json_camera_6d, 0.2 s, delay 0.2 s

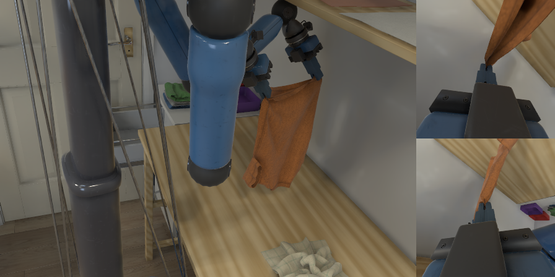R 160 -129 1122, 48 54 69, -85 8 53, 3. L 339 -197 1256, 52 78 35, -60 4 80, 3. Base. Camera 1665, 7 -85 -52
{"right": {"position": [0.160, -0.129, 1.122], "rotation": [-0.229, 0.837, -0.497, -0.847, 0.080, 0.525], "gripper": 0.003}, "left": {"position": [0.339, -0.197, 1.256], "rotation": [-0.606, 0.628, -0.488, -0.600, 0.042, 0.799], "gripper": 0.003}, "base": [0.000, 0.000, 0.000]}

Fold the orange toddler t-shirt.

{"right": {"position": [0.150, -0.138, 1.139], "rotation": [-0.142, 0.853, -0.502, -0.907, 0.090, 0.410], "gripper": 0.005}, "left": {"position": [0.355, -0.181, 1.239], "rotation": [-0.756, 0.550, -0.355, -0.435, -0.018, 0.900], "gripper": 0.000}, "base": [0.000, 0.000, 0.000]}
